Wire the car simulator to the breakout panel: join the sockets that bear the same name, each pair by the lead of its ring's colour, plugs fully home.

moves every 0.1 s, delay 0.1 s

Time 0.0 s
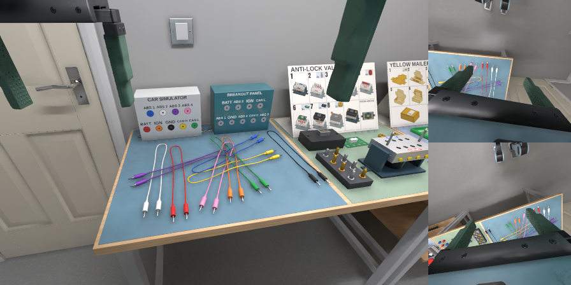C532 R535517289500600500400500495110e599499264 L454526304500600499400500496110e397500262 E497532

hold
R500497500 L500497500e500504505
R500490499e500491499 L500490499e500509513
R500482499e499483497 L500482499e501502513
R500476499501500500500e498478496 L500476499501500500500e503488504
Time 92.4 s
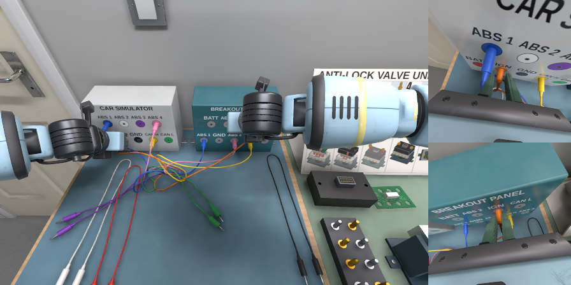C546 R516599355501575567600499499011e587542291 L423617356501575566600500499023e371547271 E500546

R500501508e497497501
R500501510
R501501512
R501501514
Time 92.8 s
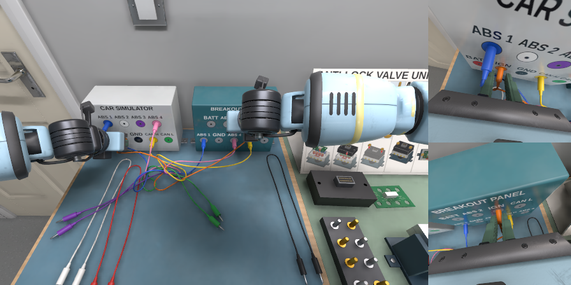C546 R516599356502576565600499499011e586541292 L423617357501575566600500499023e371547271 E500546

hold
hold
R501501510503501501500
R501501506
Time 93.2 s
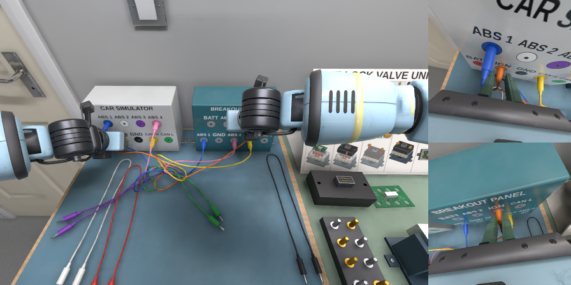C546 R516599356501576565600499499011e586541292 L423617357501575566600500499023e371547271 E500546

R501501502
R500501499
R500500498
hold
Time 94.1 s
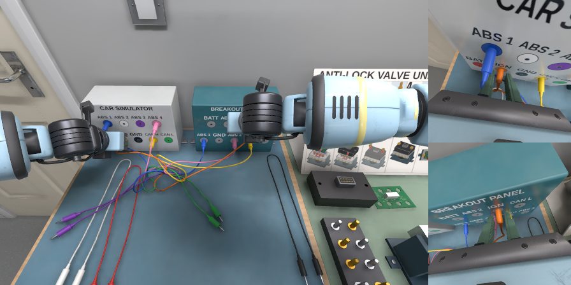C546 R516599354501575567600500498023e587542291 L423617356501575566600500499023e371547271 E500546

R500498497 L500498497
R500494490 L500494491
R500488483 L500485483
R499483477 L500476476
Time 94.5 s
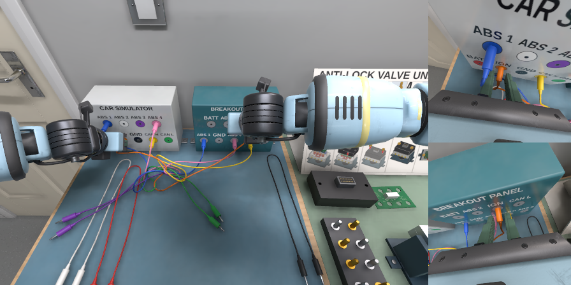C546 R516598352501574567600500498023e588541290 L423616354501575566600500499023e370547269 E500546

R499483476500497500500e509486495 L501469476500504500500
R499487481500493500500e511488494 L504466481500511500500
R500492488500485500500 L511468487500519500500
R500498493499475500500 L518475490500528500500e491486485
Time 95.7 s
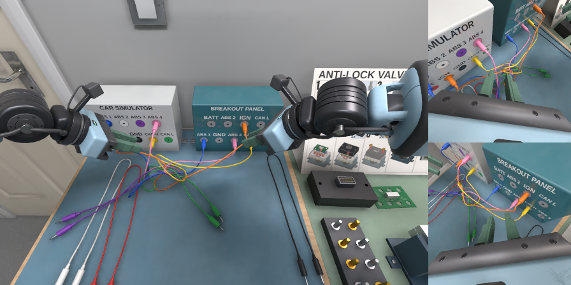C546 R515590333444574536554500584023e612534275 L451595331558574533550500413023e364537262 E500546

R498503478499470500500e506512497 L531502474500528500500
R499500477500469500500e502516500 L533499473500528500500
R499500473500467500500 L535500469500530500500
R498500470500464500500 L536500466500534500500
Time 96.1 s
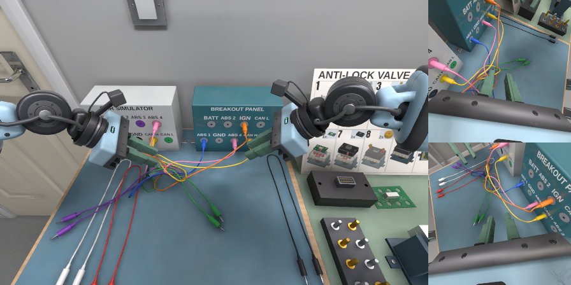C546 R514591325435575513519500598023e614538274 L463596321566574510516500401023e368539267 E500546

R497502469500462500500 L532502463500536500500
R497500471500461500500 L527500463500536500500
R498500473500461500500 L519500468500530500500
R499500476500461500500e474503519 L512500477500522500500
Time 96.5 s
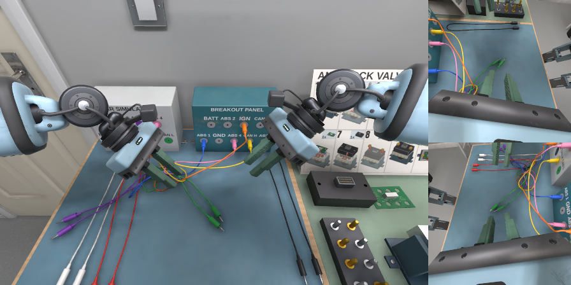C546 R513591312437574477465500594023e610545278 L476596306563574476465500407023e378544277 E500546

R499500480499461500500e470500520 L505500487500513500500
R498500485500462499500
R498504490500462499500
R499508494500461500500 L500500500
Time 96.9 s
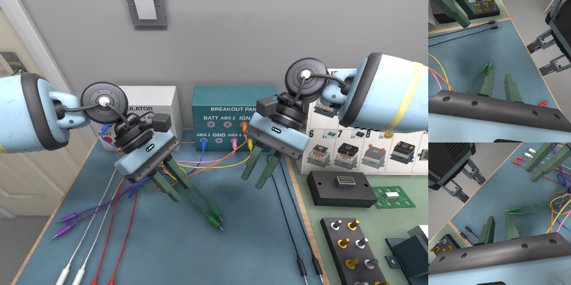C546 R513591303460574446420500560023e597545286 L479595299556574463445500417023e382545281 E500546

R499512499500462500500
R500516504500462499500e452503514
R500520508499463499500e450497511
R499522511500466500500e452491508
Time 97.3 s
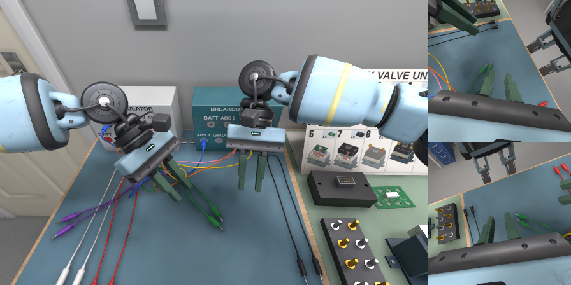C546 R512597302501574433400500499023e572547295 L479596299556574463445500416023e382545281 E500546

R500520511500473500500e459490505
R501516510500482500500e470491502
R501512506501490500500e485496500
R500508502e494500500
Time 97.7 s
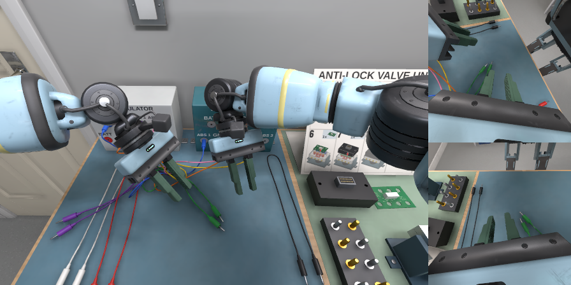C546 R512604306523574436406500466023e560544296 L479596299556574463445500416023e382545281 E500546

hold
R500501500
hold
hold
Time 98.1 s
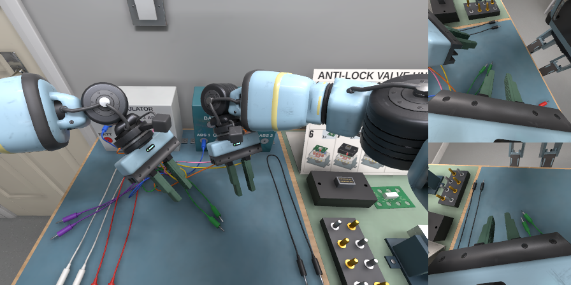C546 R512607307525574438407500463023e559545296 L479596299556574463445500416023e382545281 E500546

hold
hold
hold
L501499500
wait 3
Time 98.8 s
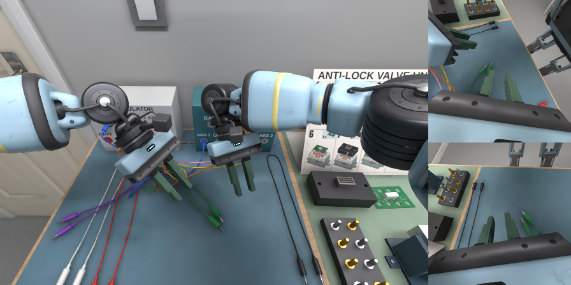C546 R512607307525574438407500463023e559545296 L480596299556574463445500416023e382545281 E500546

B500500502
B499500514
B497500532
L499500499 B496500547
B496500552
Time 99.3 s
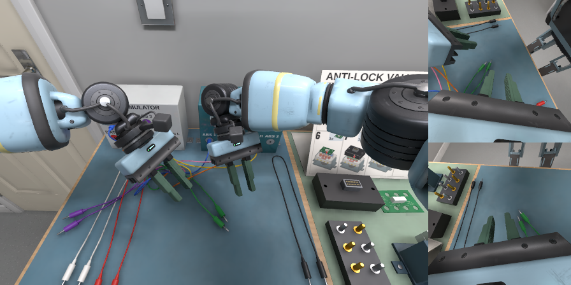C546 R512607307525574438407500463023e558545296 L480596299556574463445500416023e382545281 E500546

B497500548
B498500534
B499500516
hold
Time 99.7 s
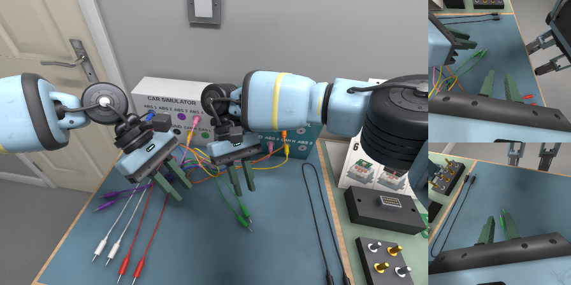C546 R512607307525574438407500463023e559545296 L480596299556574463445500416023e383545281 E500546

hold
hold
hold
L500500500
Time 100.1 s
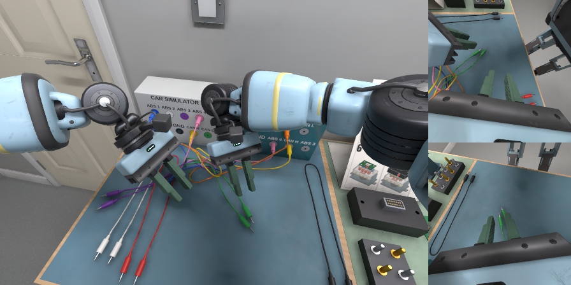C546 R512607307525574438407500463023e559545296 L480596299556574463445500416023e382545281 E500546

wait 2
R500500502
R500500504
R500501506
R500503508
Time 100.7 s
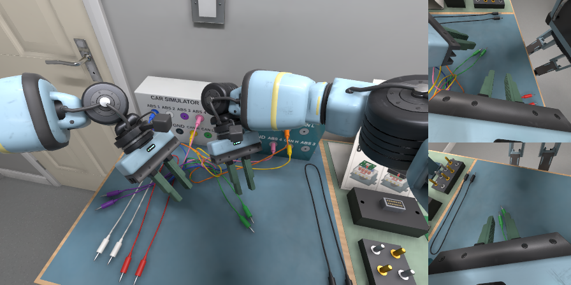C546 R512607308525574438407500463023e558545296 L480596299556574463445500416023e382545281 E500546

R500510510
R500517510500499500500
R500522508
R500524506
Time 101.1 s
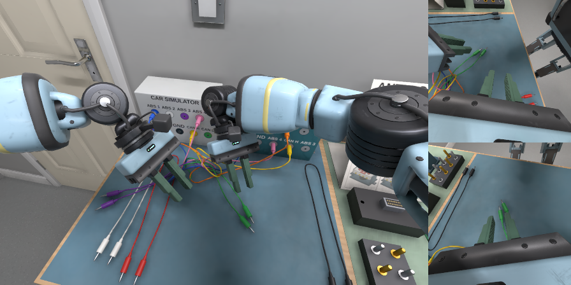C546 R512612312525574438407500462023e554548296 L480596299556574463445500416023e382545281 E500546

R500520503
R500512501
R500505500
R500502500
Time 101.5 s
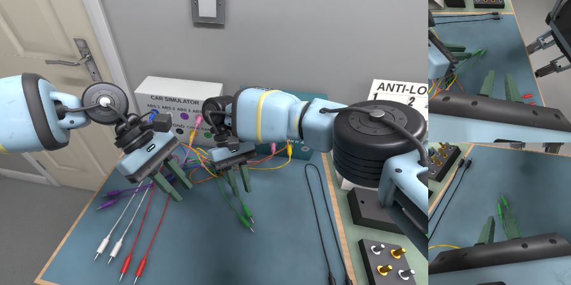C546 R512619313525574438407500462023e551554296 L480596299556574463445500416023e382545281 E500546

hold
hold
R502502496
R504505492
R506510489
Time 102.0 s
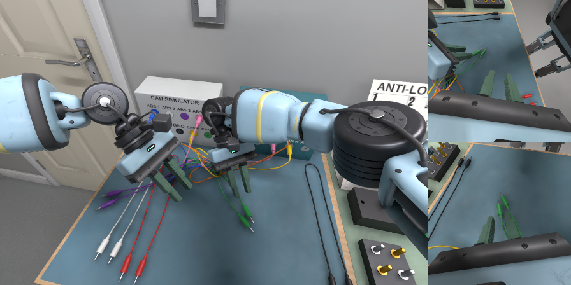C546 R512620313525574438407500462023e552554296 L480596299556574463445500416023e383545281 E500546

R508515487
R507517488
R505516491
R503512496500499500500
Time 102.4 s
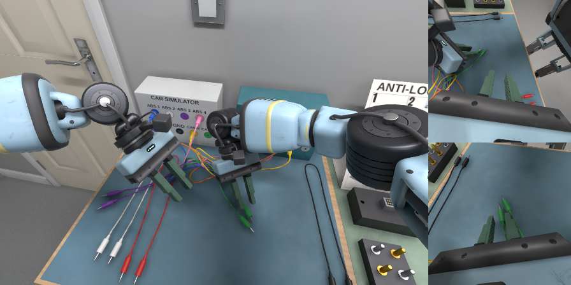C546 R515625308525574438407500462023e557556296 L480596299556574463445500416023e382545281 E500546

R501508499
hold
hold
R500502500500500500477
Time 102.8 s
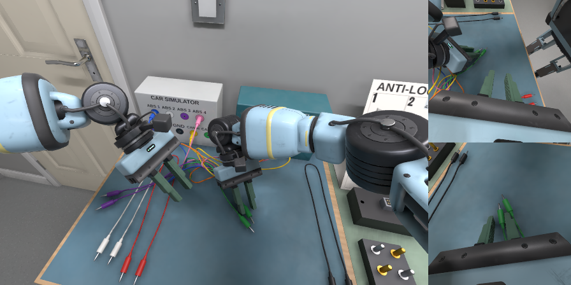C546 R516629307526574438408500461023e558558295 L480596299556574463445500416023e382545281 E500546

hold
hold
hold
hold
hold
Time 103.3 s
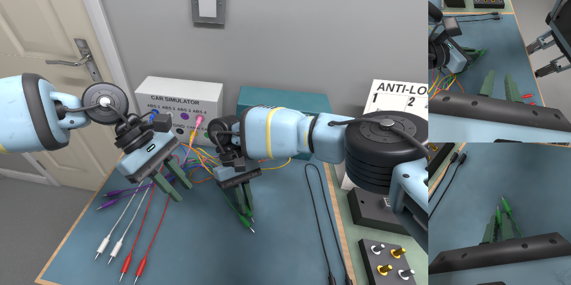C546 R516629306526574438408500461011e557558295 L480596299556574463445500416023e383545281 E500546

R502496500 L504500490500503500500
R505488500e506488502 L509500479500507500500
R513476500 L519501472500509500500
R525467500 L528504474500510500500
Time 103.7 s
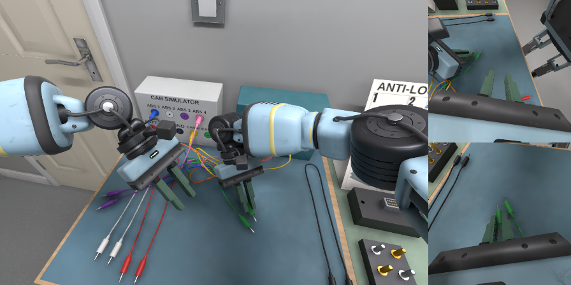C546 R517625306526574439408501461011e559556295 L482595293554574460440500420023e383545282 E500546

R537463501 L536511490500511500500
R545464501 L541519509500511500500e547511524
R544471501 L539526526500510500500e555515523
R540477500 L536531537500508500500
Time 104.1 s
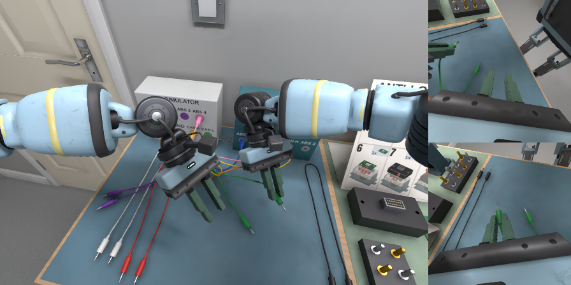C546 R533610307526575439408500461011e575545295 L498602292547574451428500431023e398548290 E500546

R534484500 L529533536500507500500
R527491500e519490493 L520533526500506500500
R518496500 L511529515501504500500
L504521506
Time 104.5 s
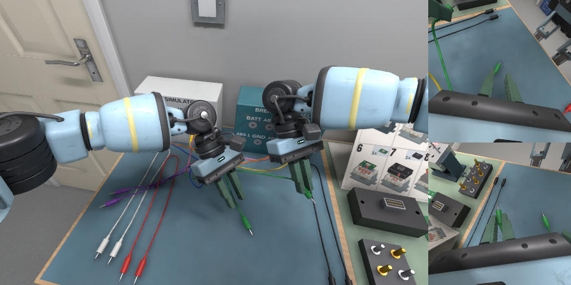C546 R547604307526575439408500461011e587540291 L509616304541574446421499439023e420557295 E500546

L500512502
hold
L500501500500500500500
hold
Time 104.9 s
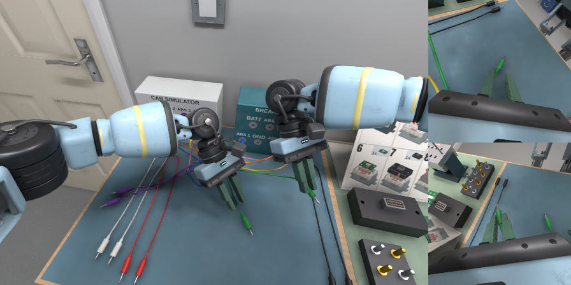C546 R548604307526574439408500461011e588539290 L510620305541574447420500439023e424561295 E500546

hold
L501501498500502500500
L504503495500505500500
L507506491500509500500
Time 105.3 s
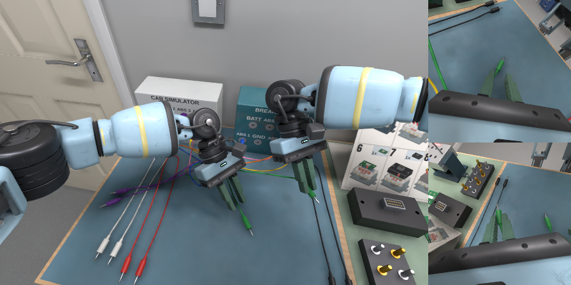C546 R548604307526574439408501461011e588539290 L511621304539574445418500442023e425561295 E500546

L509510488500512500500
L510513487500513500500
L509515487500512500500
L507514490500510501500
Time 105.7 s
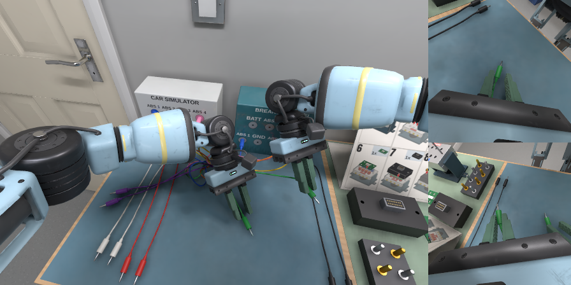C546 R548604307526574439408500461011e588539290 L514625300530574439410500456023e432564295 E500546

L505511494501507501500
L503508497
L500505499500501500500
hold
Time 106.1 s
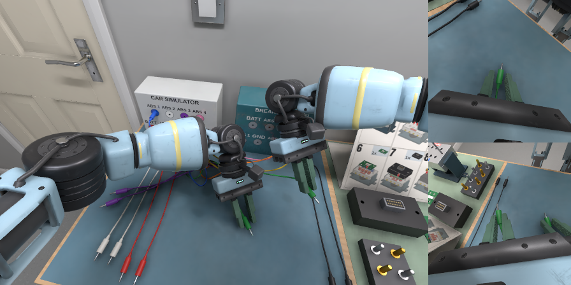C546 R548604307526574439408500461011e588539290 L516629297524574438407500464023e438566294 E500546

L500502500500500500477
hold
hold
hold
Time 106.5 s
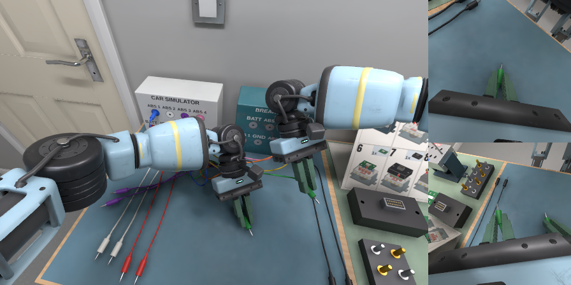C546 R548604307526574439408501461011e588539291 L515629297523574437406499465012e439567294 E500546

hold
R501500500
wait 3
R500498496500505500500 L501497500
R499494491500511500500 L500490500501497499500
